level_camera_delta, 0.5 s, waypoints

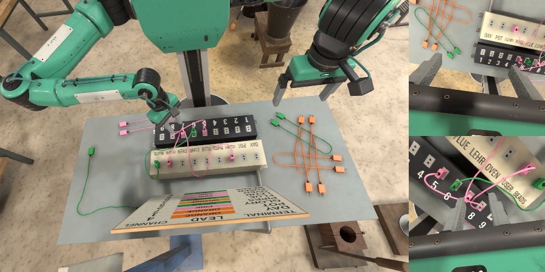R -152 615 347, 19 97 -12, -56 1 -83, 38. L 215 402 295, 0 100 0, -100 0 -9, 110. Camera 818, -6 90 44, 100 7 0

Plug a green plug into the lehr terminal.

R442479445521556518500 L500500500500500500500
